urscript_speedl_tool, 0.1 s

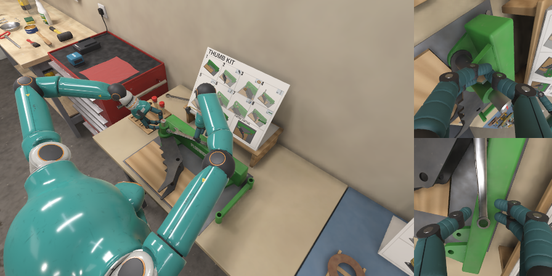R -21 754 665, -8 100 0, 45 3 89, 34, tips 0 -26 145, 12 25 147, -12 26 146. L -216 772 761, 61 79 3, 75 -60 29, 0, tips 0 10 145, 12 5 141, -12 -15 146. Base. Camera 900, 0 75 66, 100 0 0

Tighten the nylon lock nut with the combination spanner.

speedl(in_tool([0.132, 0.009, -0.022, -0.08, -0.15, 0.07]), a=5) # right
rq_move(185) # right
set_thumb([0.000, 0.000, 0.000]) # right
set_index([0.000, 0.000, 0.000]) # right
set_middle([0.000, 0.000, 0.000]) # right
speedl(in_tool([0.000, 0.000, 0.000, 0.00, 0.00, 0.00]), a=5) # left
rq_move(255) # left
set_thumb([0.000, 0.000, 0.000]) # left
set_index([0.000, 0.000, 0.000]) # left
set_middle([0.000, 0.000, 0.000]) # left
set_base([0.000, 0.000, 0.00])
